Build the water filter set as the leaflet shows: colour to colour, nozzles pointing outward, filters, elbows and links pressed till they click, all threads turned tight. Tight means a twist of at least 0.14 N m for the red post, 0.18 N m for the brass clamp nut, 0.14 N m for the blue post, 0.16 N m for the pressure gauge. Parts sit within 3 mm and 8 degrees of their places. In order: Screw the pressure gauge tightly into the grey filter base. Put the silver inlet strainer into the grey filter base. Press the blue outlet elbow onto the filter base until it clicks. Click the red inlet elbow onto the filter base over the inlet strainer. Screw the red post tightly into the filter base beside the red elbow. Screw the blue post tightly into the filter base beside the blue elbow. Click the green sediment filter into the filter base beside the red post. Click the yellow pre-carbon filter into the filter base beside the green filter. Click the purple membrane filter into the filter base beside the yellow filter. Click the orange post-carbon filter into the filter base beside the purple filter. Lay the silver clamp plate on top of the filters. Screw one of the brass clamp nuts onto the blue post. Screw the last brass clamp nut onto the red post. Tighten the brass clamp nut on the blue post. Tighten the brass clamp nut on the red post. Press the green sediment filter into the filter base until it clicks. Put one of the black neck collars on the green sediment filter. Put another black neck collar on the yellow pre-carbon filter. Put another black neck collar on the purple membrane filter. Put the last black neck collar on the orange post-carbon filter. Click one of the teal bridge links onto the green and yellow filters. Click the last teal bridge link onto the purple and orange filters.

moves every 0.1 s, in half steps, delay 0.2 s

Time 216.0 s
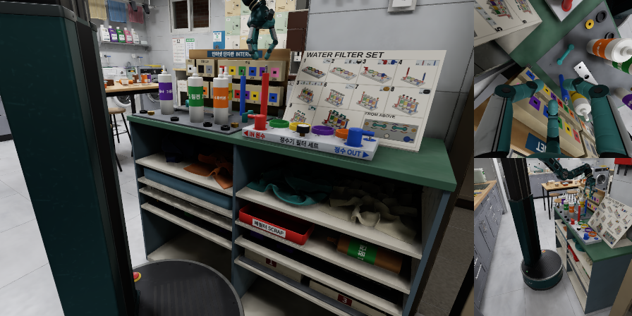C521 R518494514500600500403500522038t500473652i524514653m476514652e481442455

R502500498500502500500 B500500527
B500500518
R502500500 B500500509
B506500502
R502500498 B517500499
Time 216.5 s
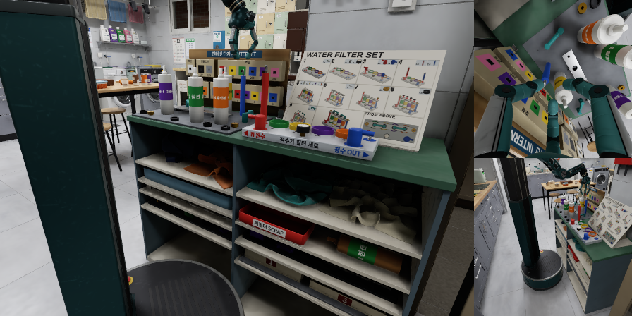C521 R503494522500600500401500511038t500473652i524514653m476514652e473442459

B524500499
B520500500
hold
hold
R486492496
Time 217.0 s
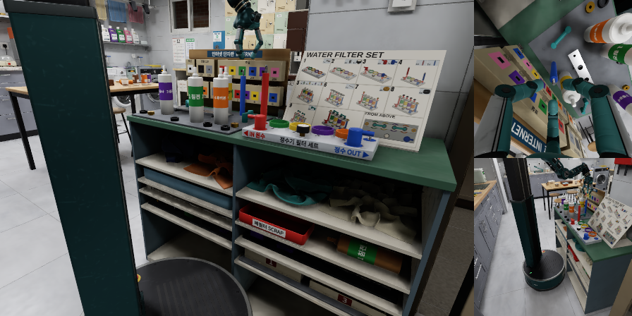C521 R510494525500600500401500511038t500473652i524514653m476514652e480442462

hold
hold
hold
hold
hold
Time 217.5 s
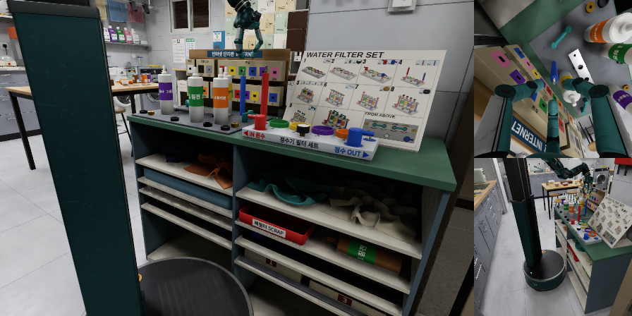C521 R508493525501600500401501510038t500473652i524514653m476514652e480441463

hold
hold
R496498499500498500500
R497504504500496500500
R489520508500490500500
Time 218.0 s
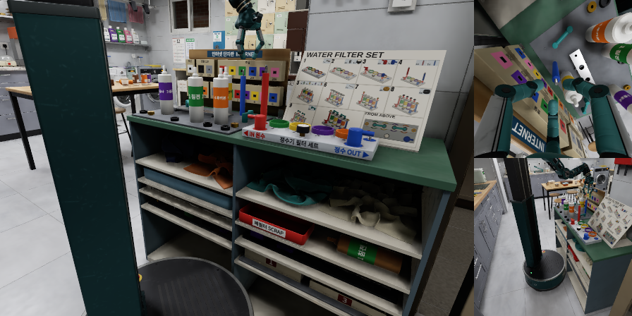C521 R509494525500600500401500510038t500473652i524514653m476514652e480441463

R480536511500484500500
R480536509500484500500
R489528504500490500500
R496516501
hold
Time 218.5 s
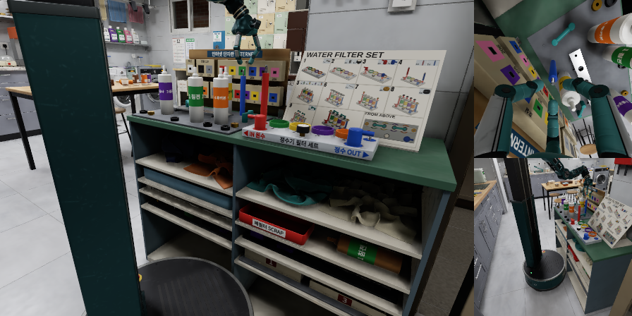C521 R506499527500600500400500501038t500473652i524514653m476514652e478442462

hold
hold
hold
R498498500500498500500
hold
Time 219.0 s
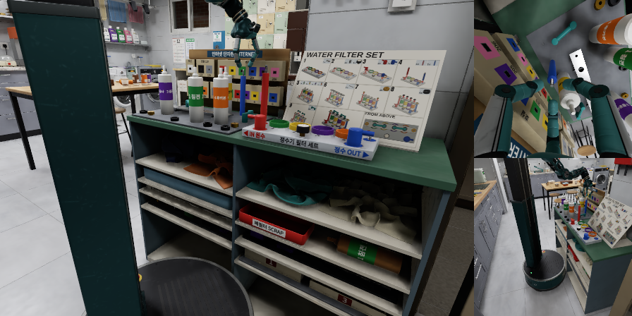C521 R506501528500600500400500499038t500473652i524514653m476514652e478442462

hold
hold
R504514501
R504528501
R504538501
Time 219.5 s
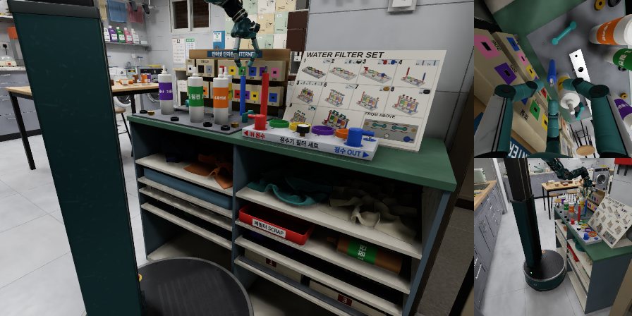C521 R506501528500600500400500498038t500473652i524514653m476514652e478442462

R502540500502502500500
R502538500
R500534500t500503500i497498500m502499500
R500524500t500505500i495497500m504498500
R500516500t500505500
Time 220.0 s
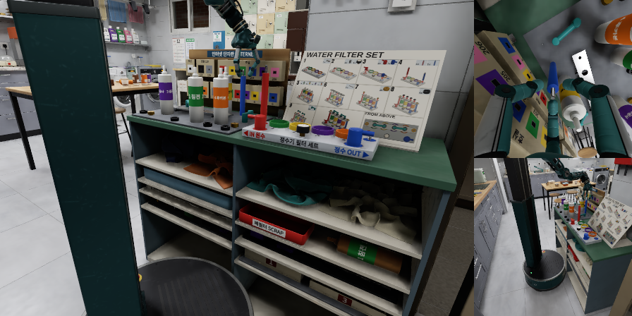C521 R506511528500600500400500499038t500473652i524514653m476514652e478441463

Rt500505500i495497500m504498500
Rt500505500i495497500m504498500
Rt500505500i495497500m504498500
Rt500505500i495497500m504498500
Rt500500499i500500499m504498500
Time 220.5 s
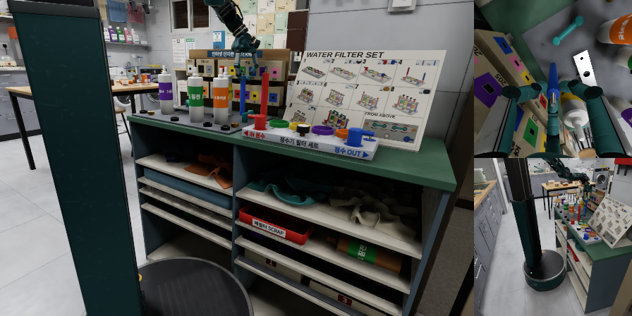C521 R506514528500600500400500499023t500481653i517510653m482511652e479440464

Rt500499499i500500499m504498500
Rt500501500i497499499m501500500
Rt500511496i486492494m510494494
Rt500518492i478487487m519489488
Rt500518491i477487486m520488487
R500498500
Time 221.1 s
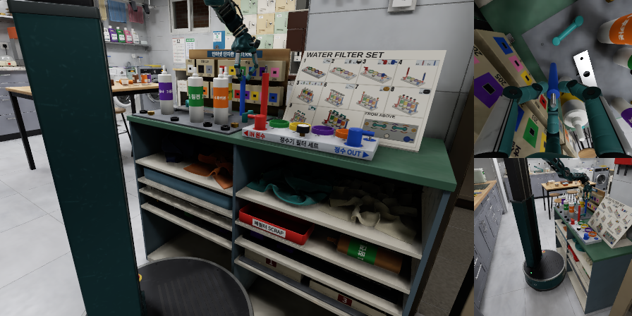C521 R506514528500600500400500499018t500483653i515509653m485508652e479440464

R500484500
R502468498
R508454489
R518446472500502500500t500518491i476487485m520488487
R539452443500506500500t500520489i474485482m523487484
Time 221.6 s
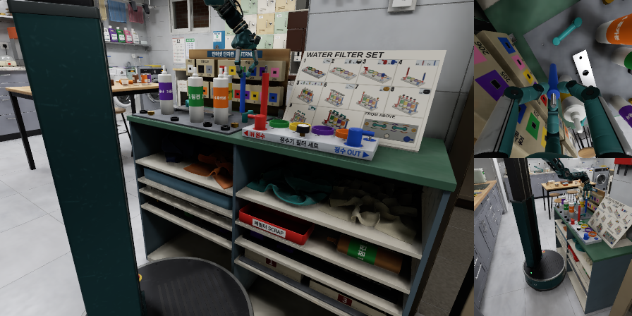C521 R507510528500600501400500499016t500484652i515508653m486508652e479441463

R557466416500508502500t500522487i471484480m525486482
R570478399498510502500t500523486i470483478m526485481
R574484398498512500500t500523487i470484479
R574490398500516500500
R574494400500522500500
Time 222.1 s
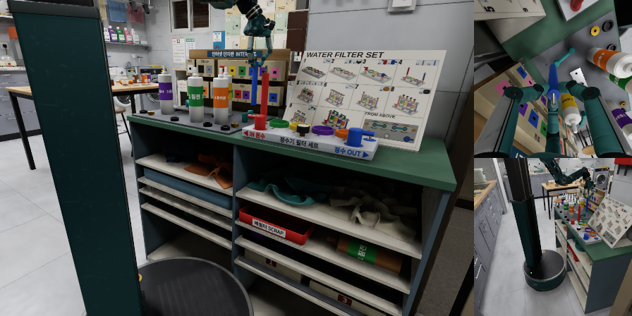C521 R520500509499600500400499506015t500485652i515508652m487508651e482452449

R574496400498526500500
R576500402498530500500
R576502400498534500500i470484478
R578502401498536498500
R580502403500538498500
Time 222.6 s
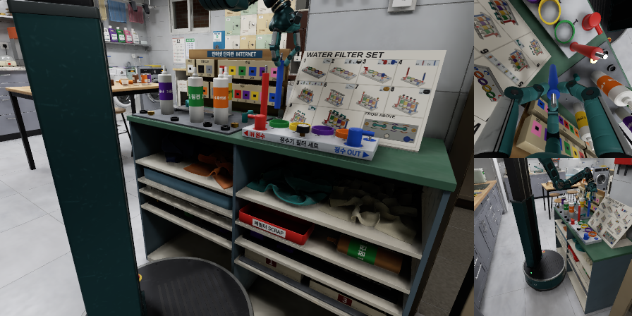C521 R539499483499600501404499528015t500485652i515508652m487508651e488458435

R578502403500538500500i470484478m526486482
R578498403498538500500i470484478
R580496403498538500500i470484478m526486482
R580492403498538498500i470484478m526486482
R579488405498538498500i469484478m526486482
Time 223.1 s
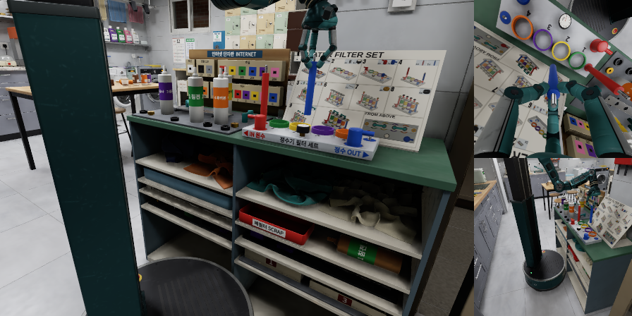C521 R560499457499600501419499559015t500485652i515508652m487508651e496459427

R579486405498538500500i469484478m526486482
R579488407500538500500i469484478m526486482
R569500419500536500500i469484478m526486482
R554514435498530500500i469485478m526486482
R530526462498520498500i469485478m526486483
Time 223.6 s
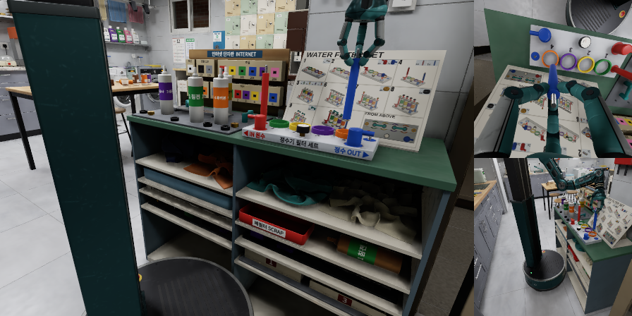C521 R581497432499600501444499583015t500485652i514508652m487508651e510454422

R512530486i469485478m526486483
R500520500i469485478m526486483
R498506502498500500500i469485478m526486483
Ri469485478m526486483
R500500502500500500500i469485478m526486483
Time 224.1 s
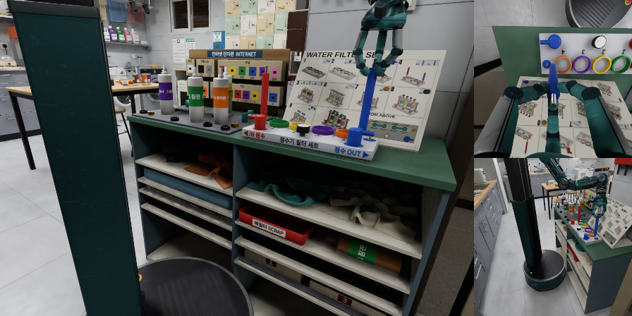C521 R586503425500600500454500589015t500485652i515508652m487508652e516451419

Ri469485478m526486483
Ri469485478m526486483
R500498500i469485478m526486483
Ri469485478m526487483
Ri469485478m526487483
Ri469485478m526487483
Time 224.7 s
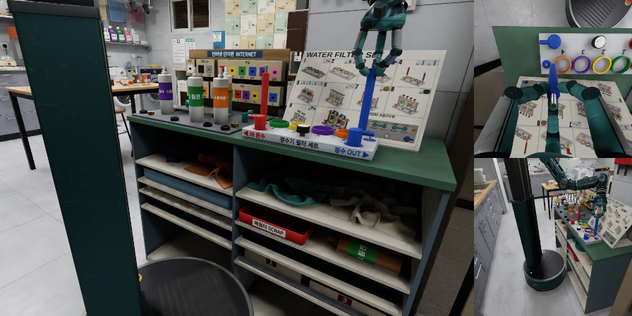C521 R586503425500600500454500589015t500485652i515508652m487508652e516451419

Ri469485478m526487483
R507500497i468485478m526487483
R511502492i468485478m526487483
R520504487i468485478m526487483
R522506485500500502500i468486478m526487483
R518506487i468486478m526487483
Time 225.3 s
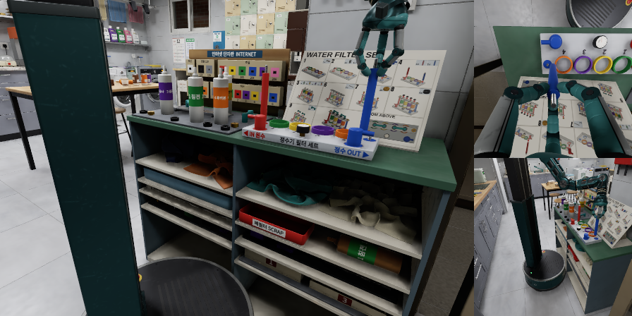C521 R587503424500600500454500589015t500485652i514508652m487508652e517450419

R511508492i468486478m526487483
R505510497i468486478m526487483
R500510500i468486478m526487483
R500514500i468486478m526487483
R500516500i468486478m526487483
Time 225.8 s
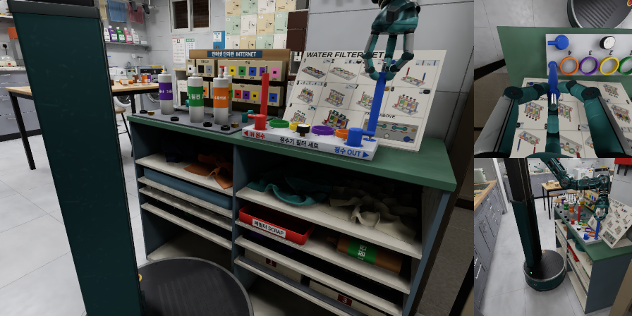C521 R591505422499600500454499589015t500485652i514508652m487508652e521447419

R500510500t499523486i468486477m526487483
Ri468486477m526487483
Ri468486477m525487483
Ri468486478m526487483
Ri468486478m526487483
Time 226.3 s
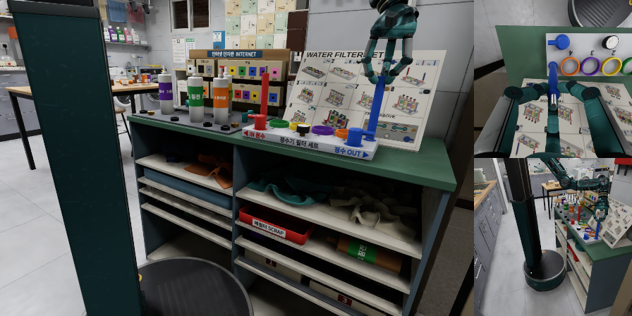C521 R591508422499600500454500589015t500485652i514508652m487508652e521447419

Ri468486478m526487483
Ri468486477m526487483
Ri468486477m526487483
R500504500500508500500i468486477m526487483
R500504500500544500500i468487477m526487483
R498504500502584500500t499523487i468487478m526487483
R498504500500600502500t499523487i468487478m526487483
R500504500500598502500t499522487i470486479m525488484
R498504500500570502500t500511495i484493492m513494494
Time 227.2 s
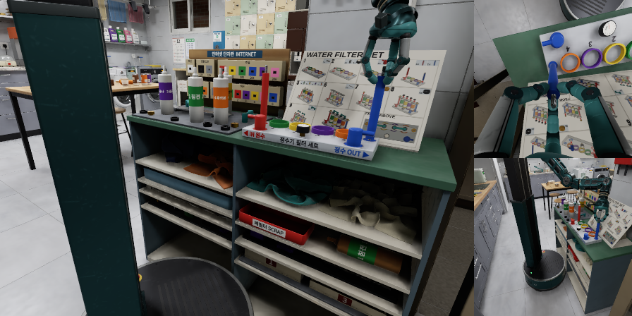C521 R591508422500600501483499598015t500485652i514508652m487508652e526443420

R498504500500534502500t500499500i499500500m500500501
Ri501500500m499500500
Rt500499500i501501500m499501500
R500504502500476500500t500498499i501501499m499501499
R500500502500440498500t500497499i502501499m498501499
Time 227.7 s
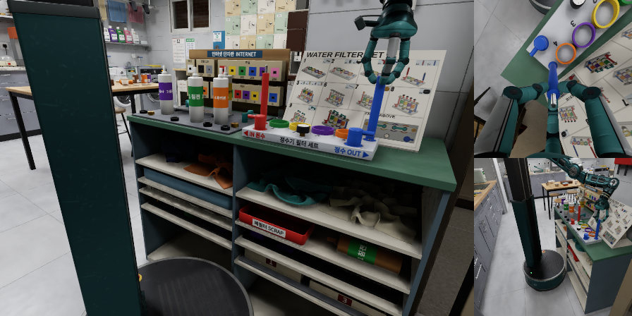C521 R591508422499600500533500594019t500483652i516509653m485509653e537430422

R498498502500414498500t500495500i504502500m496502500
R498496502500398498500t500495500
R500498502500386500500t500497501
R498500500500378500500
R498502498500376498500t500501500i498499500m501499500
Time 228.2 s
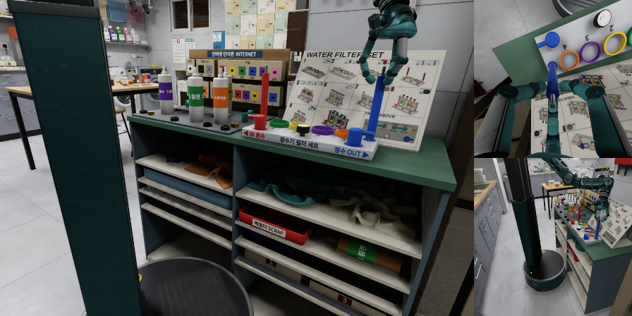C521 R591508422500600501478499598028t500477652i519511652m482511652e525444420

R498502498500378498500t500505500i496497500m504498500
R500500498500384498500
R502498498500420498500t500504500i495497500m504498500
R502498498500470498500t500502500i499499500m501500500
R500500500500532500500t500506497i491495495m508495496
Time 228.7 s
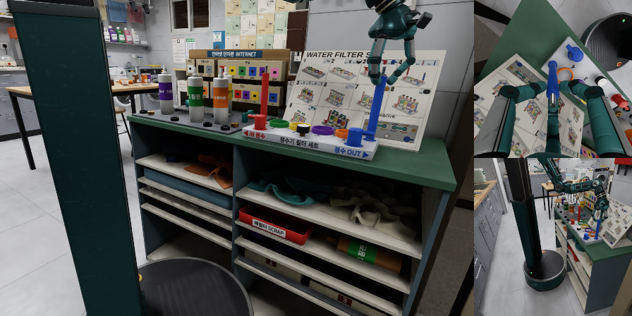C521 R591508422499600500403499526023t500480652i517510653m483510652e510455412

R500502500500582502500t500511495i484491491m514492492
R500502502500612502500t500511495m514492492
R500500502498622500500t500512494i483490490m516491490
R500500500498624500500t500515492i481489488m518489488
R502498500500624500500
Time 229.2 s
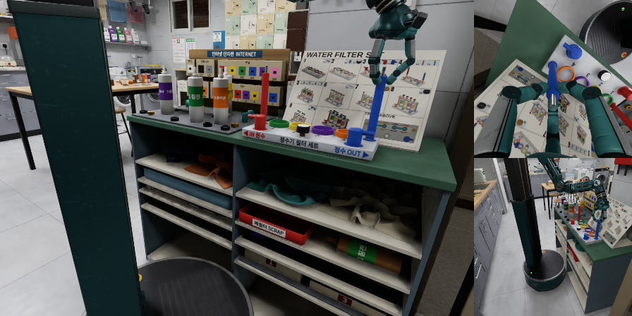C521 R591508422499600501418499557017t500483651i514508652m486508651e513453415

R500498500500616502500t500507497i491495496m508495496
R500498500498606502500t500499500i501500500m500500501
R500498500498580502500t500498500m499501500
R500498500500510500500t500498500i501501500m498501500
R500500500502442500500t500498500i502501500
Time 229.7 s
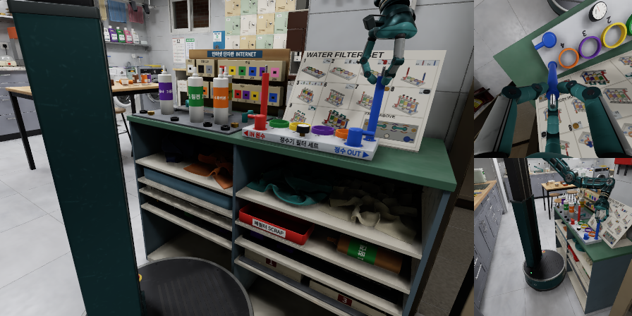C521 R591508422500600500509500600018t500482651i515509652m486508652e531437421

R498502500500400500500t500498500m498501500
R498500500500384500500
R496500499500378498500i502501500m498501500
R498500500500376498500t500499501i500500501m499501501
R498500498500378498500t500503501i497498500m502499501
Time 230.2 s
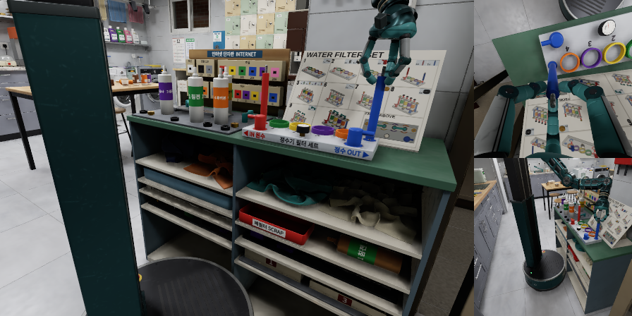C521 R591508422499600501464499593024t500478652i517510652m483510652e522446419

R500500498500380500500
R500500498500408498500t500505500i496498500m504498500
R502500498500454498500t500504498i494497497m505497497
R500500498500512500500t500512494i483490490m515491491
R500502500500568502500t500515492i480488487m518489488
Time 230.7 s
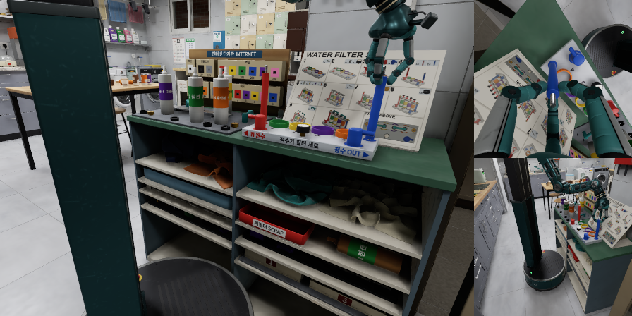C521 R591508422500600500401500517021t500481653i516509653m485509653e510456412

R500500502500606500500
R500498500498622500500t500515492i480488487m519489488
R500498500498624500500t500517491i478487485m521488486
R502498500498624502500t500519490i475486483m524486484
R500498500500618500500t500511495i485492492m514492492
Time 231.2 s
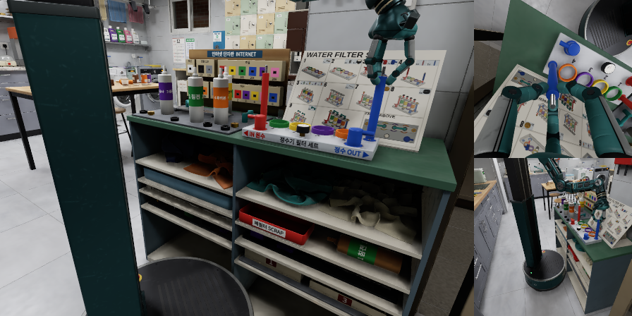C521 R591508422500600501428499569016t500483651i514508651m487508651e515452416

R500498500500606500500t500501500i499499500m501499500
R500498500500594500500t500499500i501500500m499501500
R500498500500538502500t500498500i501501500m499501500
R500500500500464502500t500498499i501501499m498501499
R500502500500412500500t500498499i502501499
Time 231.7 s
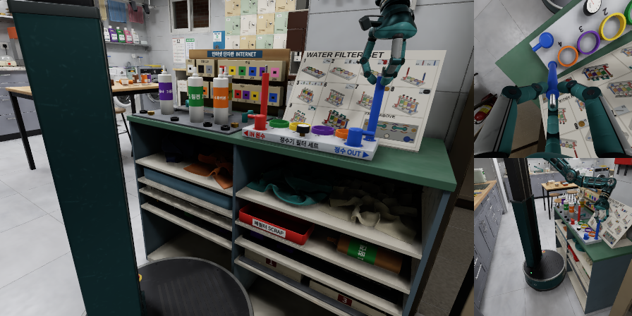C521 R591508422500600500519499598019t500481652i515509652m485508652e533435421

R496500499500390498500m498501500
R496498499500380498500
R498500500500376500500t500500501i502501501m498501501
R500502498498376500500t500501501i499499501m501500501
R500502498500380498500t500503501i498499501m502499501
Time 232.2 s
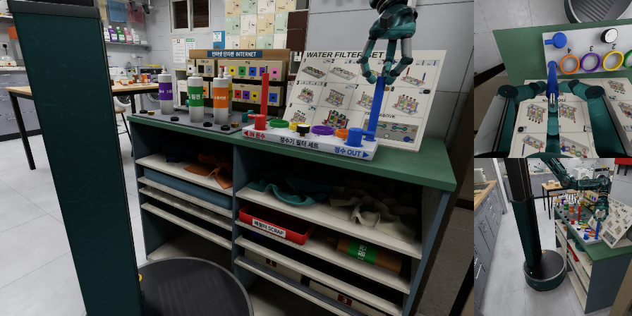C521 R591508422500600501452499588024t500479651i517510651m483510651e520448418

R500500498500392498500t500504501i497498501
R500498498500434498500t500504500i496498500m503498500
Rt500508496i489493494m511494495
R500500500500496500500t500515491i479488486m520489487
Rt500514492i482489488m517490489
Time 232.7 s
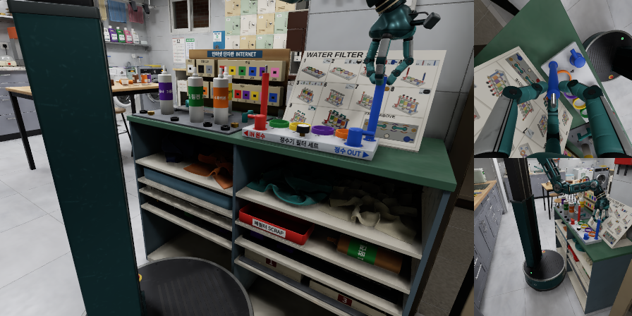C521 R591508422500600500401500513020t500482653i517510653m485509652e509456411

hold
Ri482489488m517490489
hold
Rt500514493i482489489
R500496500
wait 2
R498496500500548500500
R498496500500596500500
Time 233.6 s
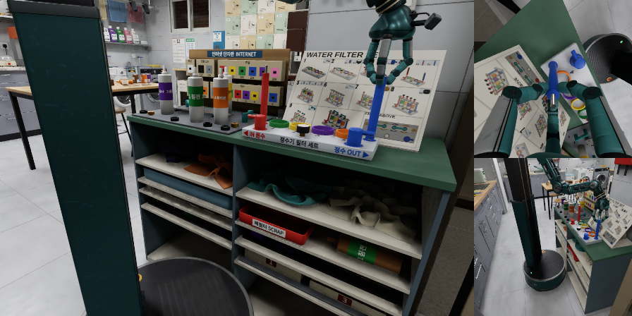C521 R591508422500600500401500511016t500483651i515509652m487508651e509456411

R500498500500618500500t500515492i481488488m518489488
R500498502500622500500t500517491i478487486m521487486
R498496502498624500500t500519489i475485483m523486483
R498496500498624502500t500517491i479487486m520488486
R500496500500614502500t500506497i492495496m508495496
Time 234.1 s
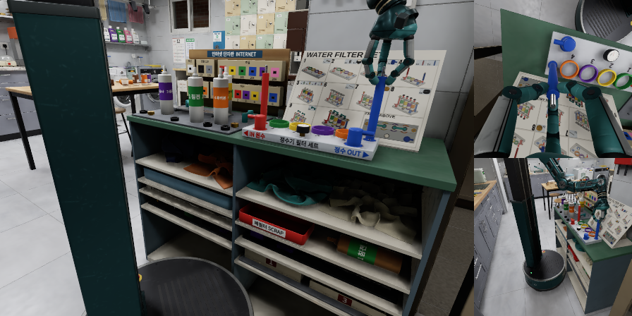C521 R591508422500600501445499583016t500483651i514508652m487508651e516451417

R500496502500606500500t500499500i501500500m499500500
R498496500500564500500t500499500i501501500
R498498500500488500500t500499500i502501500m499501500
R498500500500426500500t500499500i502501500m498501500
R496500501500396500500t500498500i502501500
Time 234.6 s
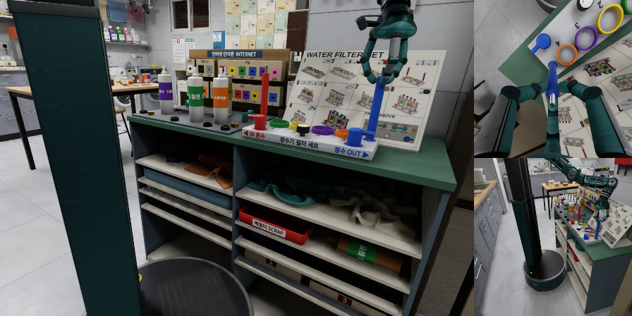C521 R591508422500600500521500598020t500481652i516509652m485509652e533434422

R498500502500382500500
R498502500500376500500
R498502498500376500500t500501501i499499501m500500501
R500500498500380498500t500504501i496498501m503498501
R500500498500384498500t500505500i496498500
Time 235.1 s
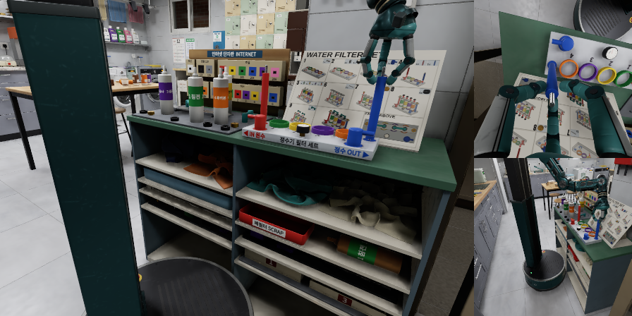C521 R591508422499600500430499572025t500479652i518511652m483510652e517450417

R500498498500420498500t500503499i497498499m503499499
Rt500509495i488493493m511494493
R500500500500530500500t500516491i479488487m519489487
R500500500500584502500t500513493i483490489m516491490
R500500500500614500500t500514493i482490489m517490489
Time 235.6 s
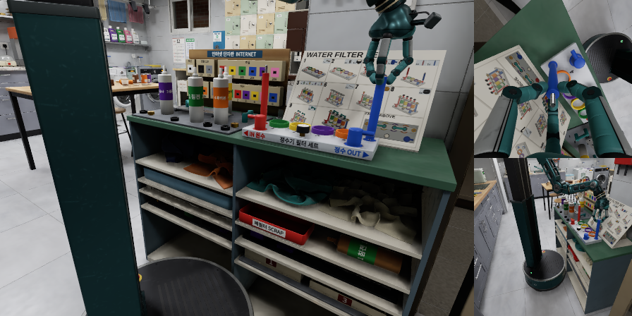C521 R591508422500600500401500514017t500482652i515509652m486508652e509456411

R500498502498622500500t500517491i479488486m521488486
R500498502498624500500t500519489i476486483m523486483
R500498500500624500500i477487484m523487484
R500498500500616500500t500509496i489494494m511494494
R500498500500604502500t500499500i500500501m500500501
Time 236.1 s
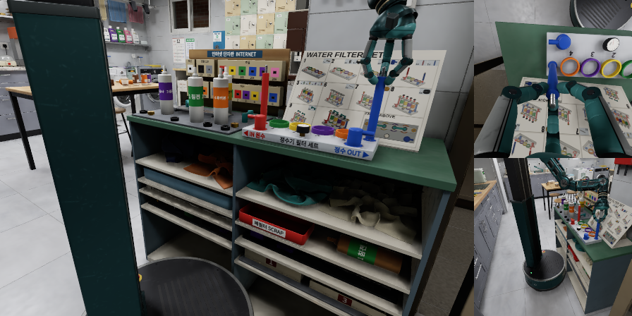C521 R591508422500600500461500592016t500483651i514508651m487508651e519449418

R498498500500580502500t500499500i501501500m499501500
R498498500500510500500t500498500i501501500m498501500
R498500500500442500500t500498500i502501499
R498500500500400500500t500498500i502501500m498501500
R498500500500384500500t500498500i502501500
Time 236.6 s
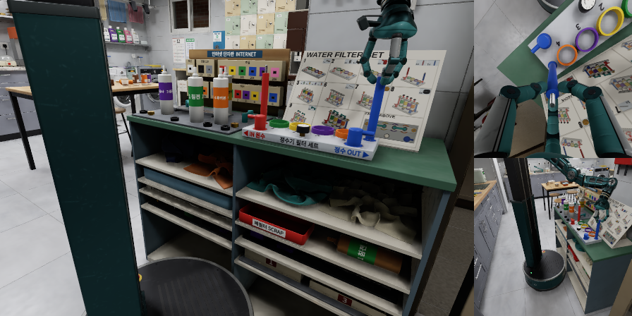C521 R591508422500600500512500599021t500480652i516509652m485509652e533435421

R498500500500378498500t500499500i502501500m498501500
R498500500500376498500i501501501m499501501
R500500498500378500500t500504501i497498501m503498501
R500500498500380500500
R500500498500408498500t500504500i496498500
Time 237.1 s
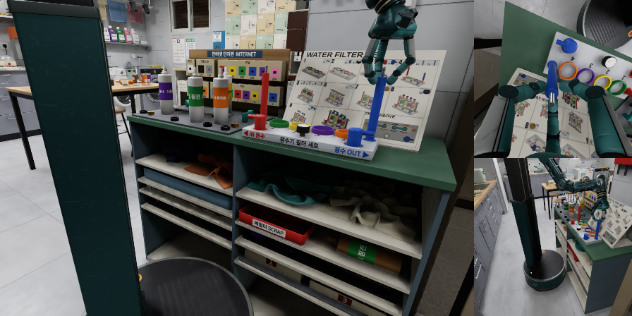C521 R591508422499600501420499560026t500478652i518511652m482510652e515452416

R500500498500452498500t500504498i494496497m506497497
R500500500500512500500t500512493i483490490m516491490
R500500500500570500500t500517491i479488486m521488486
R500500502500606500500t500514493i482490489m517490489
R500498500498620500500t500515492i481489487m519489487
